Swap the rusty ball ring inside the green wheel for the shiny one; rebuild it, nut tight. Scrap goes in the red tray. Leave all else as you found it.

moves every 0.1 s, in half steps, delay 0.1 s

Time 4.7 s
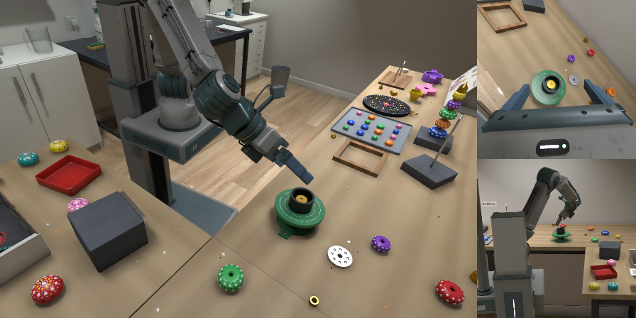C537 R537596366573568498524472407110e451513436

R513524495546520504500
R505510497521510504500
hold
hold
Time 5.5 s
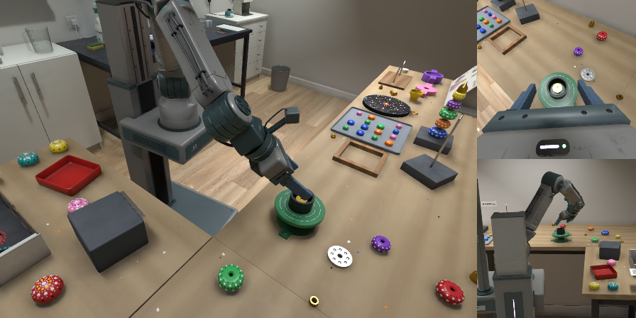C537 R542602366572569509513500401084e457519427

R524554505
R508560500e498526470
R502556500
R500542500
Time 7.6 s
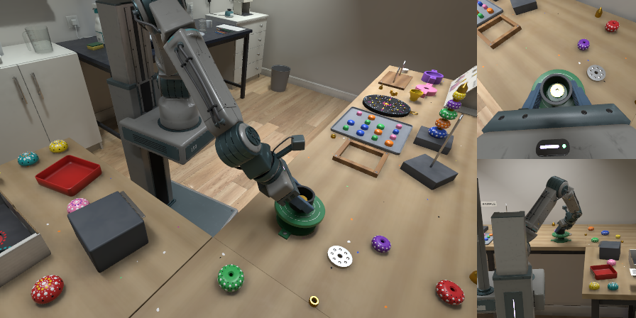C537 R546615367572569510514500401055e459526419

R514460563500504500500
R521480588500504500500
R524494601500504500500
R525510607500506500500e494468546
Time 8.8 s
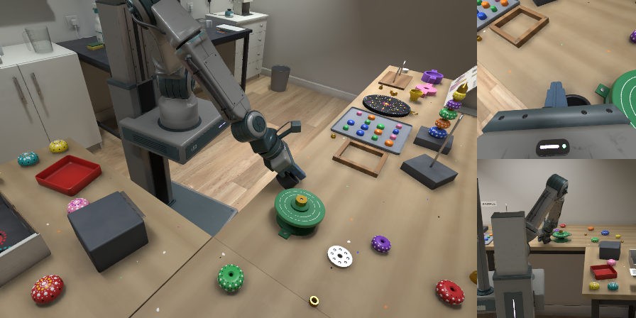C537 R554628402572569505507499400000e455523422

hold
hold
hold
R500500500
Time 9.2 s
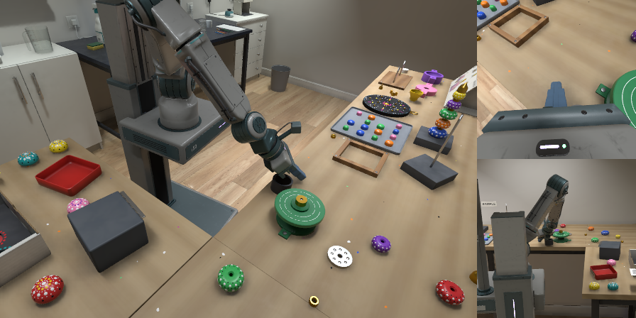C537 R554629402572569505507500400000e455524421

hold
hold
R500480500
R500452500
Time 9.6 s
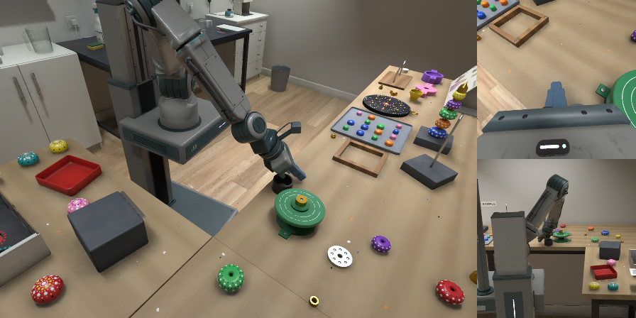C537 R554628402572569505507500400000e455524421

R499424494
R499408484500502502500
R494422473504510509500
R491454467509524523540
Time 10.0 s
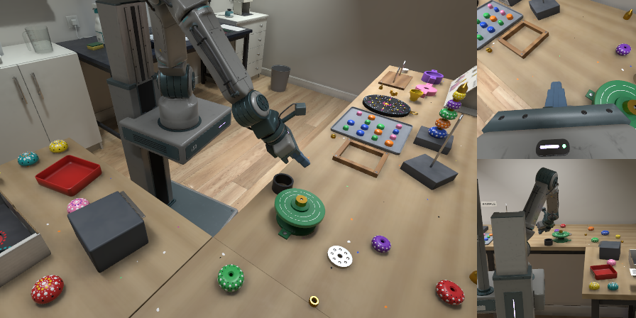C537 R554613400572569505506500400000e458514434

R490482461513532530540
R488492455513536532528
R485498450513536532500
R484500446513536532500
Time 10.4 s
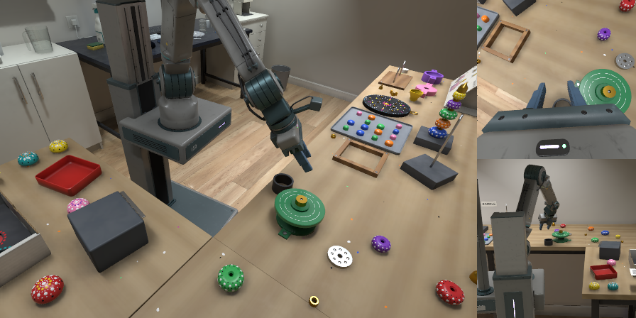C537 R551609392556583497484507402044e468509446

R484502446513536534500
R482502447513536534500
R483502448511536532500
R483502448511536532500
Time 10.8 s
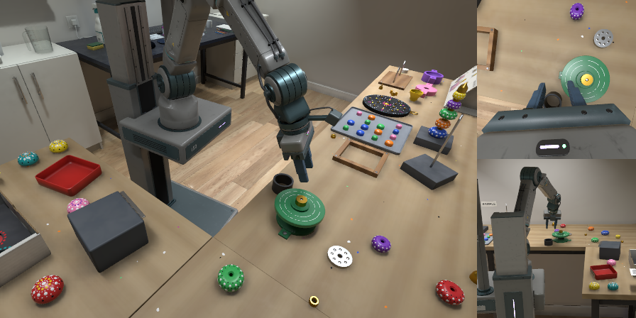C537 R548609381534594494459509409044e479512446

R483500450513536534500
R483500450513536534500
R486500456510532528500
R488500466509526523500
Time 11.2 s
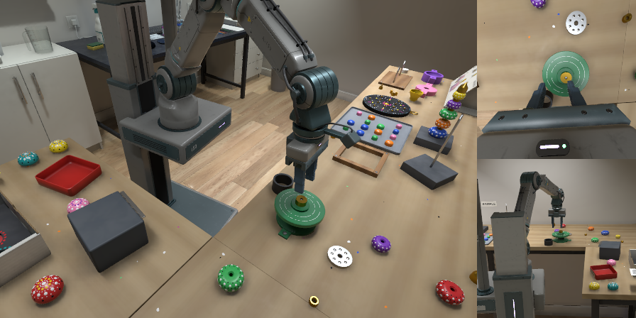C537 R545610370509600497436504423044e490519442

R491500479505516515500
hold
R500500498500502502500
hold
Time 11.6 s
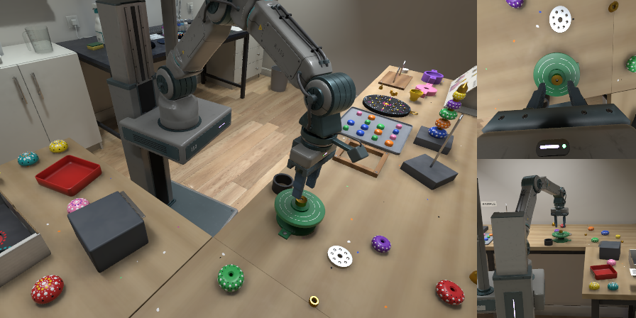C537 R543610367500600500429500430044e496525437

hold
R500504500
R498522500
R500542500
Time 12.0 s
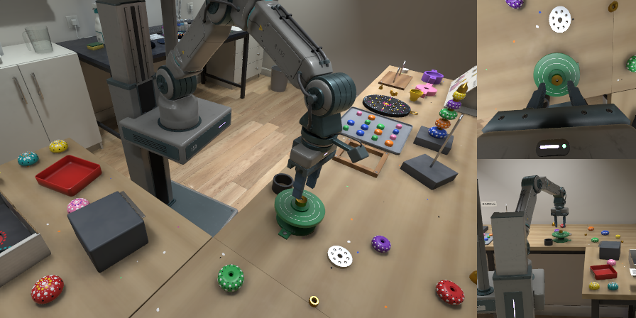C537 R543610367500600500428500430044e496525437

R500544500
R500534500
R500516500
hold
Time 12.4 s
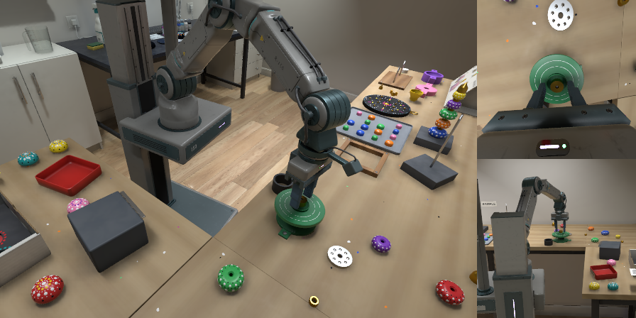C537 R543618367500600500428500430044e498527436

hold
hold
R500500500500500500460
R500500500500500500460
R498500500500500500465
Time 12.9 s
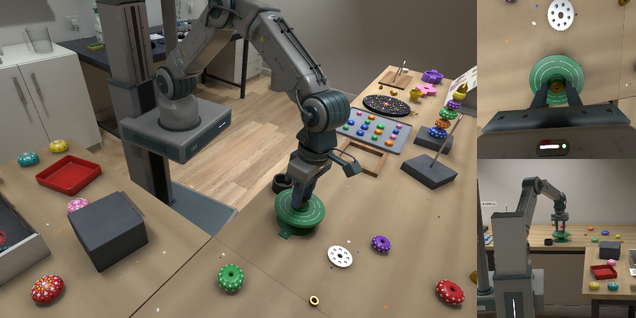C537 R543618366500600500428499430025e498527436

R500500502
R500500502500476500500
R500500502500432500500
R500500502500398500500
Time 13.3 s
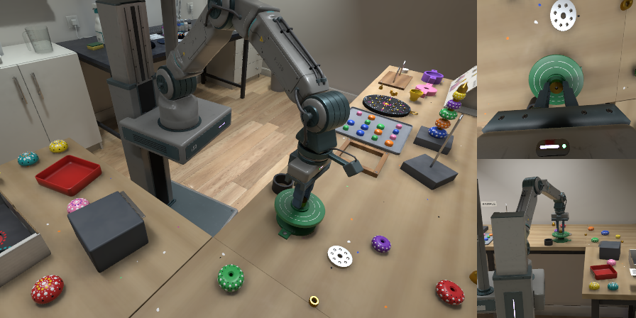C537 R543618366500600500436500423025e498527436

R500500502500384502500
R500500502500382502500
R500500502500384502500
R501500504500384500500
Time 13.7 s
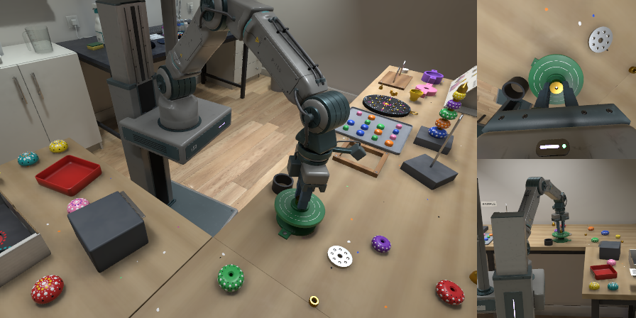C537 R543618366500600500510500401025e494527433

R501500504500384500500e473500479
R501500504500384502500
R501500504500384502500
R501500504500384502500
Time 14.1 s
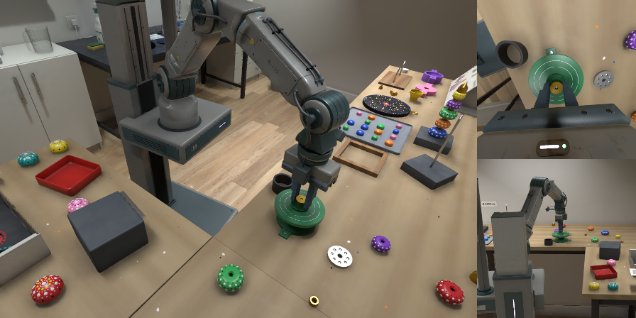C537 R543618366500600500579500439025e489527429

R499500506500384502500
R499500506500384502500e473506479
R499500506502384502500
R499500506503384503500
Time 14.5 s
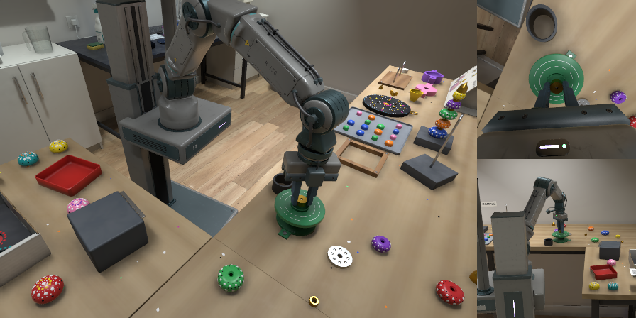C537 R543618366501600499599500515025e484528425

R499500506501384504500
R499500506500384502500
R497502505500384502500e475512477
R497502505501384504500
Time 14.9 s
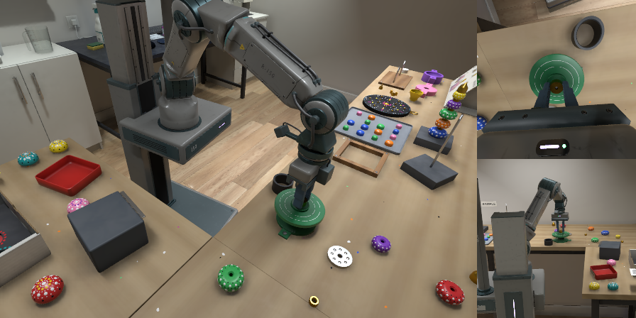C537 R544618366501600499557500582025e480530421

R497502505501384504500
R497502505501384504500
R497502505500384502500
R497502505500384502500e476518476
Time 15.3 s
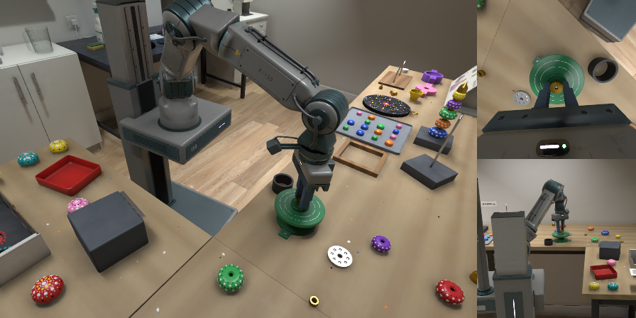C537 R544618366500600500480500598025e476533417

R497502505500384502500
R498502502500384502500
R498502502500384502500
R498502502500384502500e478524476
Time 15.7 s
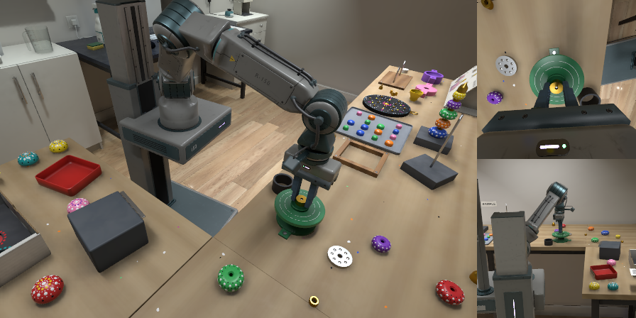C537 R544618366500600500415501552025e471536413

R498502502500384502500
R498502502500384502500
R498502502500384502500
R498502502500384502500
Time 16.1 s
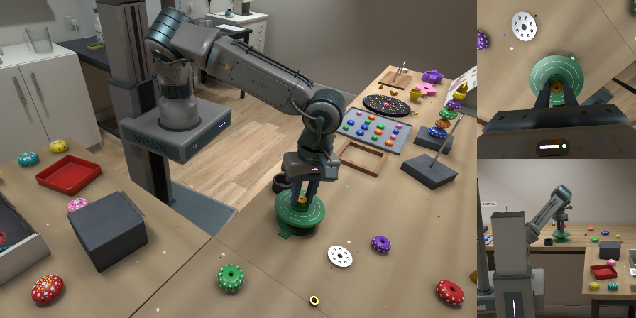C537 R543618366501600500403501474025e468540408

R498502502501384504500e487530478
R500502502500408502500
R500502502500452502500
hold
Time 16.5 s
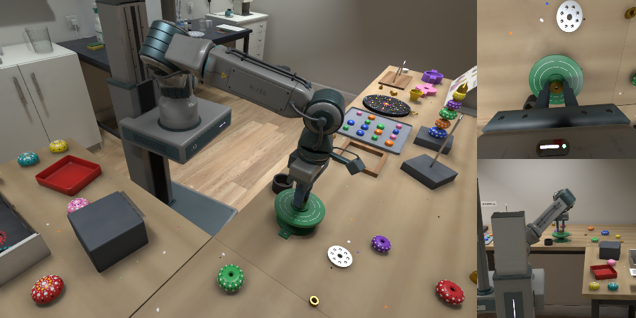C537 R543617366501600500443500418025e465545405

hold
R500502502500500500513
hold
hold
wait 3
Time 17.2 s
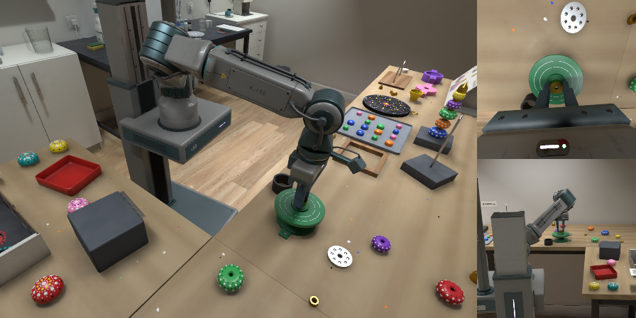C537 R543617366500600500445500417025e465546404

R500500500500508500500
R500500500500546500500
R500500500500586500500
R500500500500610500500
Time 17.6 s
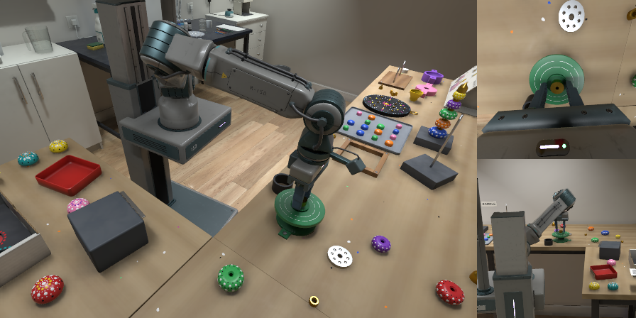C537 R543618367500600500435500424038e465545405

R500498500500614498500e512478518
R500498500500614498500
R500500500500614500500
R500500500500616500500
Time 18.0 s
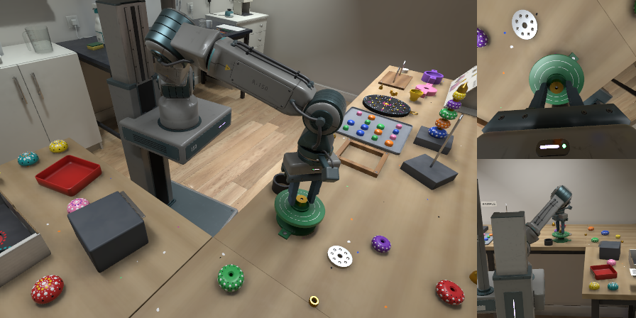C537 R543618367500600500400500492038e468540409

R500500500500616500500e516480519
R498498500500614498500
R500500500500614498500
R500498500500614500500
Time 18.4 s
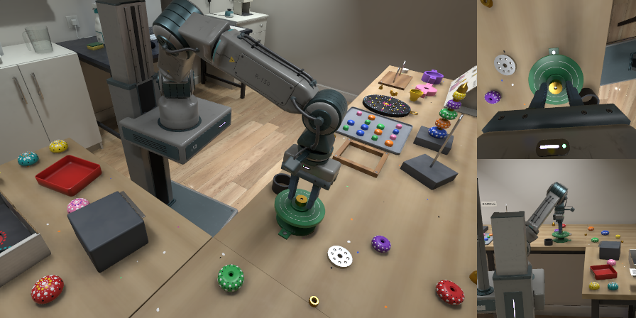C537 R543618367500600500426500567038e472536413

R500498500500614500500e520486518
R500498500500614500500
R498500500500614500500
R502500502500614498500
